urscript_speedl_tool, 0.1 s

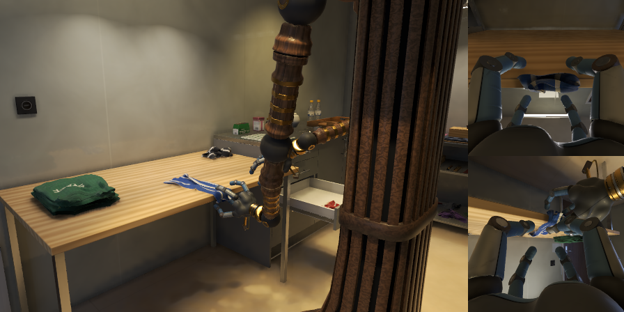R 115 439 1522, -77 61 17, -57 -56 -60, 70, tips 0 -44 179, 45 0 179, 0 45 179, -45 0 179. L -43 534 1504, -71 -12 69, -55 70 -45, 112, tips 0 66 179, 65 0 179, 0 -65 179, -65 0 179. Base. Camera 1319, 0 22 98, 100 0 0

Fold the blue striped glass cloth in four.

speedl(in_tool([0.000, 0.000, 0.000, 0.00, 0.00, 0.00]), a=5) # right
rq_move(164) # right
set_thumb([0.000, 0.000, 0.000]) # right
set_index([0.000, 0.000, 0.000]) # right
set_middle([0.000, 0.000, 0.000]) # right
set_ring([0.000, 0.000, 0.000]) # right
speedl(in_tool([-0.007, -0.006, 0.000, 0.03, -0.02, -0.01]), a=5) # left
rq_move(123) # left
set_thumb([0.000, -0.012, 0.003]) # left
set_index([0.000, 0.000, 0.000]) # left
set_middle([0.000, 0.000, 0.000]) # left
set_ring([0.000, 0.000, 0.000]) # left
set_base([0.000, 0.000, 0.00])
